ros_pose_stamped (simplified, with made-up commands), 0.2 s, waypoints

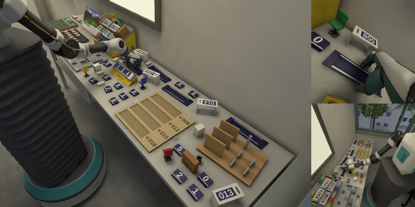R 575 -292 15, 0 0 -100, 92 -40 0, 46, tips 15 14 124, 24 76 126, 6 75 125, -10 40 66, -22 39 59. Base. Camera -373 -1005 754, 64 37 -68, 49 -87 -1
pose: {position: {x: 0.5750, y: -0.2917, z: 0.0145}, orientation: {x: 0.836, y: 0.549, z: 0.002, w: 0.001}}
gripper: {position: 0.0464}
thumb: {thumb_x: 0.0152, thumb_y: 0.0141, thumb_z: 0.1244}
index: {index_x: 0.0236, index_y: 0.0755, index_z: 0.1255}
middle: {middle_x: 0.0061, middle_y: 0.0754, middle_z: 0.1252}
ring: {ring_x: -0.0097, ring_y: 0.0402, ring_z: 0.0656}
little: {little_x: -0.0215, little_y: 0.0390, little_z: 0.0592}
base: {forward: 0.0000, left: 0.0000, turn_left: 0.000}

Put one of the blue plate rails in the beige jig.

pose: {position: {x: 0.5739, y: -0.2913, z: 0.0112}, orientation: {x: 0.834, y: 0.552, z: 0.001, w: 0.001}}
gripper: {position: 0.0301}
thumb: {thumb_x: 0.0172, thumb_y: 0.0411, thumb_z: 0.1184}
index: {index_x: 0.0226, index_y: 0.0625, index_z: 0.1225}
middle: {middle_x: 0.0060, middle_y: 0.0634, middle_z: 0.1212}
ring: {ring_x: -0.0097, ring_y: 0.0402, ring_z: 0.0640}
little: {little_x: -0.0205, little_y: 0.0400, little_z: 0.0562}
base: {forward: -0.0001, left: 0.0000, turn_left: 0.000}
